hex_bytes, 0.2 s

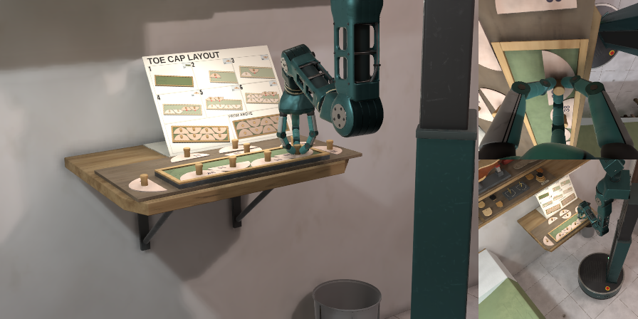R 135 418 1666, 1 100 -2, -1 -2 -100, 11, tips 0 -13 152, 13 7 152, -12 7 152. Base. Camera 459, -1 26 97, 100 3 0

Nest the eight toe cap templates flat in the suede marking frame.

80880380E800800800E9B8007EF80880C8148077F3814806800800800
